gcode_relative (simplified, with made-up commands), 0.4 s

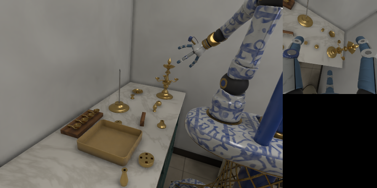R 325 -289 393, 73 -24 -64, -19 -97 15, 142, tips 0 -82 147, 71 41 147, -71 41 147. Base. Camera 223 780 555, 30 -87 -39, -93 -36 7

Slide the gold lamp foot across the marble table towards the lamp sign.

G91 G1 X96.3 Y59.4 Z-95.5 A-6.7 B24.9 C29.7 S142.1
